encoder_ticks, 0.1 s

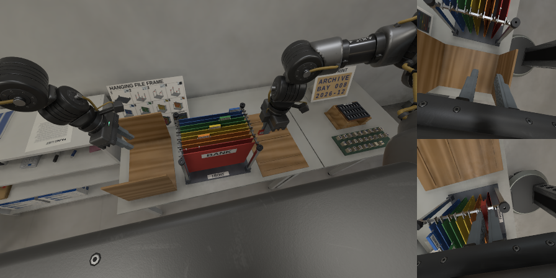R joints 99 47 -115 124 -71 -6 76, 420 -312 333, 0 0 -100, -100 1 0, 8. L joints 109 41 -125 121 -44 6 -104, 448 198 376, -1 -34 -94, -100 2 0, 31. Torso joints 941. Base. Head -12 59. Camera 116 -15 863, 50 -11 -86, -21 -98 0
3169,2585,740,3461,1236,1984,2909,8,3284,2513,622,3430,1547,2111,870,31,941,0,0,2048,1911,2721

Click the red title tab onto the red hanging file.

3171,2475,735,3462,1259,1987,3016,0,3285,2512,623,3431,1547,2110,871,31,941,0,0,2048,1911,2721
